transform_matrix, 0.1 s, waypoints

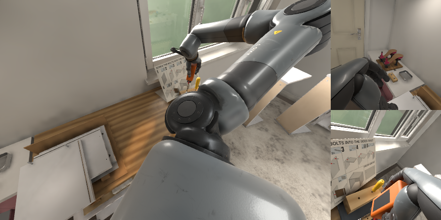R 228 -724 1087, 5 -4 -100, -22 -98 3, 34, tips 3 22 121, 26 69 125, 6 76 125, -14 68 121. L 521 169 1137, 52 -48 -71, -68 -74 0, 49, tips 17 -14 124, 27 -80 125, 6 -80 125, -16 -81 121. Base. Head -64 49. Camera 83 -70 1486, 28 -59 -76, -90 -43 0
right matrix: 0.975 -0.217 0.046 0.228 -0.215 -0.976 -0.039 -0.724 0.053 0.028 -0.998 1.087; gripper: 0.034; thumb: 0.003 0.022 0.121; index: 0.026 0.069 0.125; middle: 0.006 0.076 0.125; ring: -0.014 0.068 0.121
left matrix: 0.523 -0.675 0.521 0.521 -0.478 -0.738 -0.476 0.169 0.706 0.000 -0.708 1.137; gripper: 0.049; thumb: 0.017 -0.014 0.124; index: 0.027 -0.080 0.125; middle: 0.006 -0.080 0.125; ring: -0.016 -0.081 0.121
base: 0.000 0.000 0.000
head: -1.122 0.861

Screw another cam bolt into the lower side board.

right matrix: 0.993 -0.112 0.048 0.296 -0.110 -0.993 -0.033 -0.690 0.051 0.027 -0.998 1.088; gripper: 0.020; thumb: 0.012 0.054 0.111; index: 0.024 0.050 0.118; middle: 0.006 0.063 0.121; ring: -0.013 0.067 0.121
left matrix: 0.524 -0.673 0.522 0.522 -0.474 -0.740 -0.477 0.169 0.707 0.002 -0.707 1.137; index: 0.026 -0.079 0.125
base: 0.000 0.000 -0.001
head: -1.108 0.860
